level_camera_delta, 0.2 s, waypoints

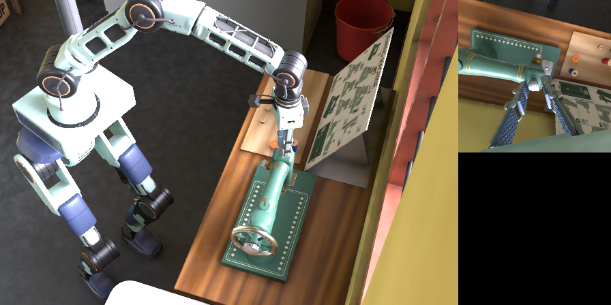R 119 1304 1006, 0 100 0, -15 0 99, 30. Base. Camera 1547, -2 80 60, 100 2 0

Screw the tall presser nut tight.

R500500499500477500500 B500500500
